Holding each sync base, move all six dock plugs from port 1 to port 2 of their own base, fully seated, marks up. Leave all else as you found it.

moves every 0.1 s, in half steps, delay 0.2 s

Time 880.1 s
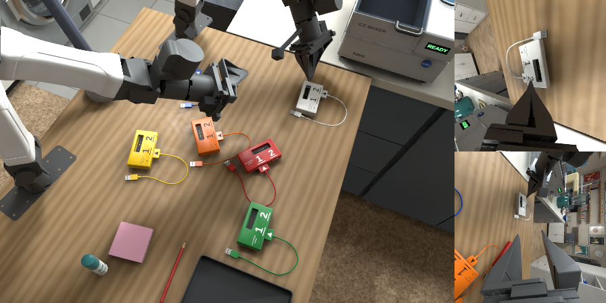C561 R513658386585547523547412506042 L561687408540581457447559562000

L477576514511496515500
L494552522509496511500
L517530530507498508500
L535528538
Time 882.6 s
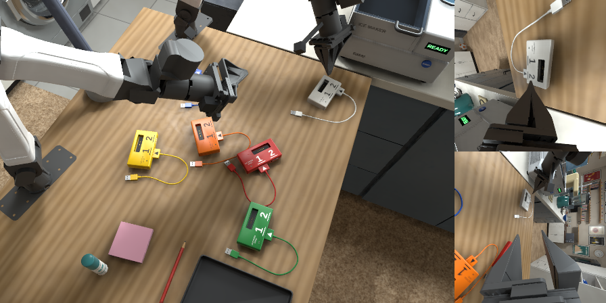C561 R513658386585547523547412506042 L573686413539582458446557562000

R498480442505520507460 L487502479522542491540
R491498426503526514481 L478502462529558486519
R489506414504530516500 L457506438534570484500
R489518414504532516500 L439510419539576484500
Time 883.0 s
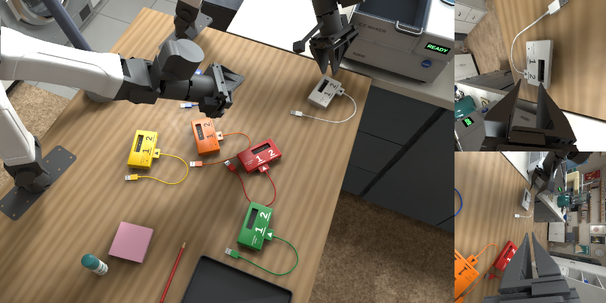C561 R513658384585548522548413505000 L573685412538582458451557566040

R492546417505532517500 L426512403540576481500
R498570421506530519500 L420514394540574481500
R504570425507530517500 L419518393537570480500
R510562429507528512500 L422520394537566480500
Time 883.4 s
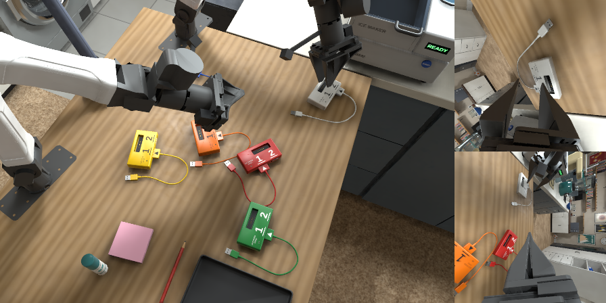C561 R514658374585551513552415497000 L566683400532584456481551584042

R510564435506526510500 L425522395536562481500
R508568441506524508500 L429524395535560479500
R506574446506524508500 L430526392534562477500
R507576449505522507500 L428528393534562477500
